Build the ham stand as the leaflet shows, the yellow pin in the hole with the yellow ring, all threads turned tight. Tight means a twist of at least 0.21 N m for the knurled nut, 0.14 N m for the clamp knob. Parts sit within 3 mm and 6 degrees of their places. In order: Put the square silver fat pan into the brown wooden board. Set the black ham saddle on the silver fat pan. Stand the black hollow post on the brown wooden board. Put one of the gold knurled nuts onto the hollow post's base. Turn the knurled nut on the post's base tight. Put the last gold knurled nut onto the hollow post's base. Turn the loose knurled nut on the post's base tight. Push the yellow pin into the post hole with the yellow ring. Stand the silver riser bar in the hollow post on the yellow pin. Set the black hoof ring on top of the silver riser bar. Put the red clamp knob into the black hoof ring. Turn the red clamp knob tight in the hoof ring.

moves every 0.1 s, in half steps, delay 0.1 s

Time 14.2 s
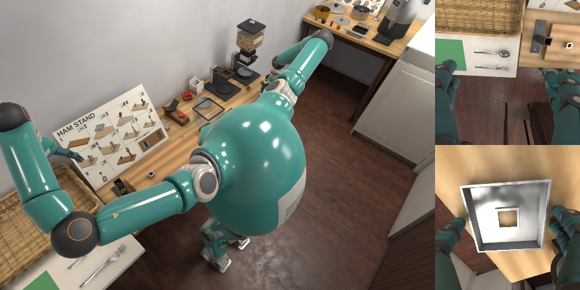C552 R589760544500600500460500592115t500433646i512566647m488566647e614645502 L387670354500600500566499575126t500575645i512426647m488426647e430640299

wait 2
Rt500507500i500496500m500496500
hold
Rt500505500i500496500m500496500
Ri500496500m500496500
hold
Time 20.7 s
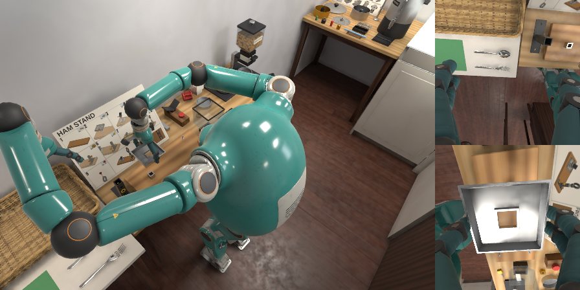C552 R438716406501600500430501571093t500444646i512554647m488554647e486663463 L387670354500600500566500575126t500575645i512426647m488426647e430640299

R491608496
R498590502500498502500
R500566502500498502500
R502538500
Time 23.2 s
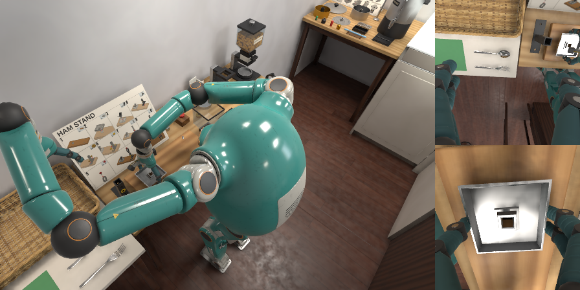C552 R437751405500600500427500568093t500444646i512554647m488554647e487682459 L387670354500600500566499575126t500575645i512426647m488426647e430640299

R500508500
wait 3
Rt500513500i500490500m500489500
Rt500505500i500496500m500496500
Rt500499500i500501500m500501500
Rt500498500i500502500m500502500
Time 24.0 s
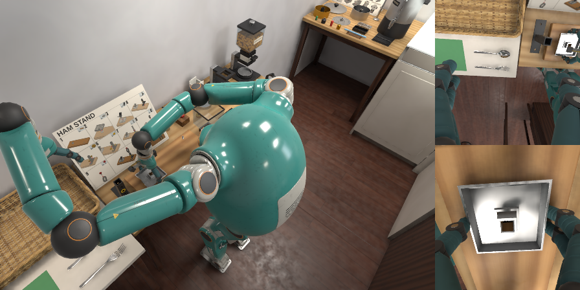C552 R437752405500600500427500568096t500442645i512555647m488555647e487683459 L387670354500600500566499575126t500575645i512426647m488426647e430640299

Rt500497500i500503500m500503500
R500498500t500496500i500504500m500504500
R500484500t500490500i500510500m500510500
R500468500500502500500t500492500
R500462500
R500464500
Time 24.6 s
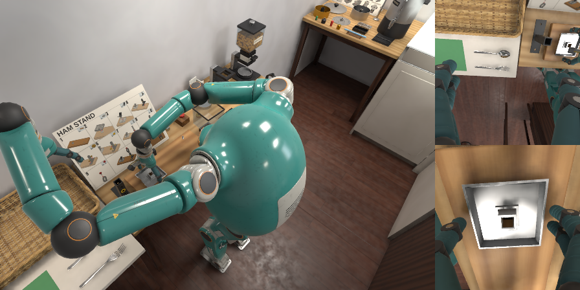C552 R437749405500600500427500568114t500433645i512564647m488565647e487682460 L387670354500600500566499575126t500575645i512426647m488426647e430640299

R500478500
hold
hold
hold
hold
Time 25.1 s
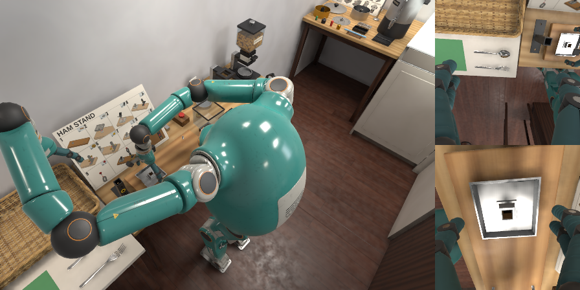C552 R437744405500600500427500569117t500432645i512566647m488566647e487679460 L387670354500600500566499575126t500575645i512426647m488426647e430640299

R501464506t500510500i500492500m500492500
R504434522t500514500i500488500m500488500
R512450563i500489500m500489500e516470560
R522490600t500506500i500489500m500489500e531490588
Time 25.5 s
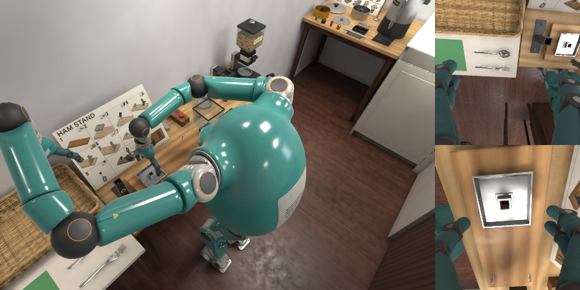C552 R437735409499600500427499569098t500443645i512557647m488557647e487676463 L387670354500600501566499575126t500575645i512426647m488426647e430640299

R523528616t500504500i500488500m500488500
R525548615t500504500i500488500m500488500
R532540610t500506500i500488500m500488500
R544520608t500508500i500495500m500495500
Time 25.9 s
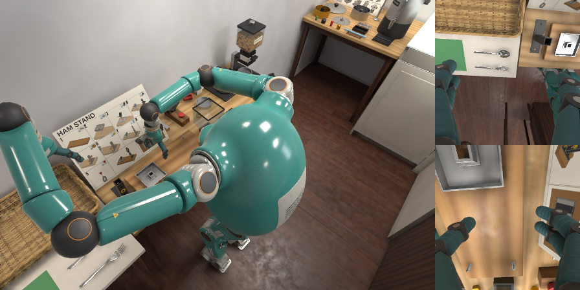C552 R443741433500600500427500569078t500448645i512543647m488544647e496677482 L387670354500600500566499575126t500575645i512426647m488426647e430640299

R553484604t500509500i500495500m500495500e568484585
R554452599t500509500e571462580
R544434597t500498500i500499500m500499500
R527430599t500503500i500494499m500494499
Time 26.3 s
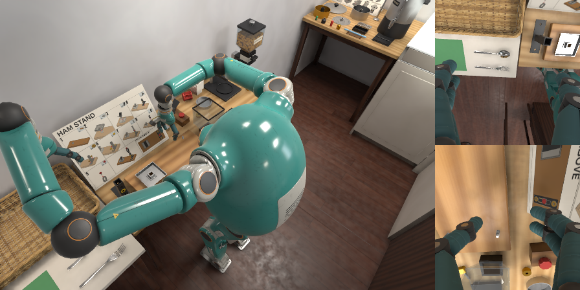C552 R454736456499600500427500569063t500458645i512538647m488538647e511675500 L388669354500600501566499575126t500575645i512426647m488426647e430640299

R500438604500498498500t500504500i500499500m500499500
R472450607t500506500i500497500m500497500
R442474601t500512498i500493499m500493499
R426492592t500502500i500501500m500501500
